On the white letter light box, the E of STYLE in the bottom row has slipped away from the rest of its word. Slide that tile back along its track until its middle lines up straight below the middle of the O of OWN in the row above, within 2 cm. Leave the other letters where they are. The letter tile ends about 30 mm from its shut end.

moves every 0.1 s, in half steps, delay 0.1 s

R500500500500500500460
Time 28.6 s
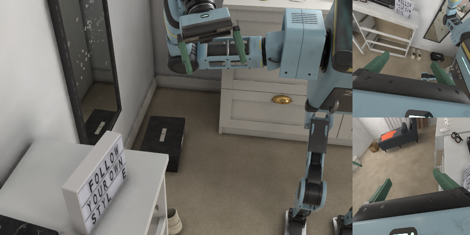C538 R517615441521551417402510482110e499654524 L631640407416549523522491597110e723671412

R497506497500506500460
R492516494501514498460
R485530490504524498460
R478542486504536498460
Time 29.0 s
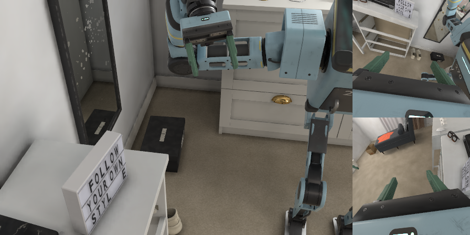C538 R516618440515552416401511490070e499655524 L631640407416549523522491597110e723671412

R471552481504546498460
R468560479507552498460
R465564479508556496466
R466566482507558498500
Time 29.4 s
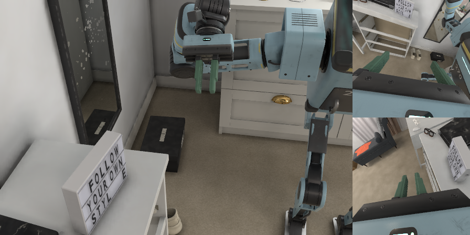C538 R510630435485555418404513526013e499660525 L631640407416549523522491597110e723671412

R464566483507558498500
R465566486505556497500
R466566487505556497500
R465564489508558496500
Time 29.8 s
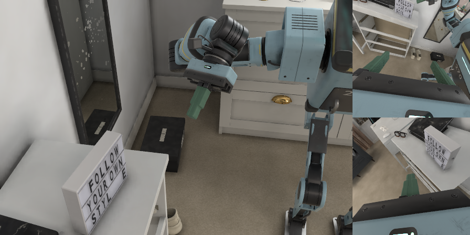C538 R502644432454560434424513564000e499656525 L631640407416549523522491597110e723671412

R465564492508558496500
R465564495507558498500
R464564496505558497500
R464562496505558497500
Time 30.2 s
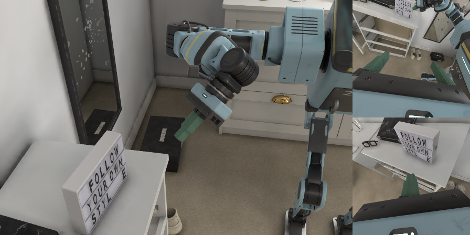C538 R494659430432564464460509591000e498639520 L631640407416549523522491597110e723671412

R464562499505556497500e514428428
R463562503505556497500e515454423
R462562508507556495500
R463558510507556495500
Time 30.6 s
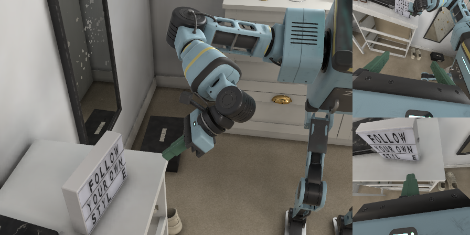C538 R485673430425566498503505600000e500624504 L631640407416549523522491597110e723671412

R461556512505552497500
R461552512504546498500
R463544513504532498500
R467534511501518498500
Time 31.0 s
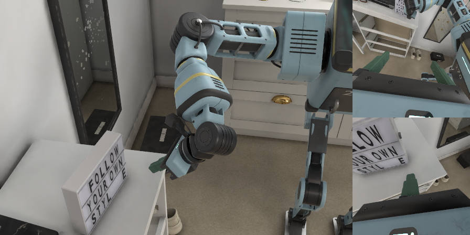C538 R477685432432567529539501592000e504622490 L631640407416549523522491597110e723671412

R475524511500510500500
R482516509
R489508504
R495504503
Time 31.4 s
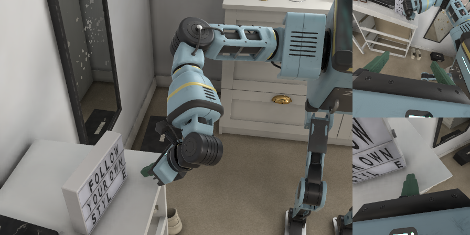C538 R472690434434567533545500589000e504624487 L631640407416549523522491597110e723671412

R499502502
hold
hold
R490500502
R481500505
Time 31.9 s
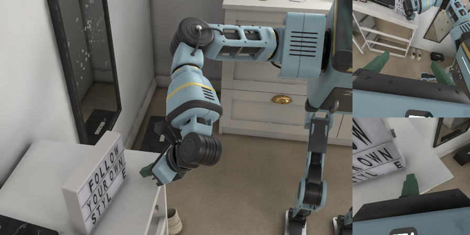C538 R471690435434567533545500589000e504624488 L631640407416549523522491597110e723671412

R472500508
R471500510
R474500509
R479500509
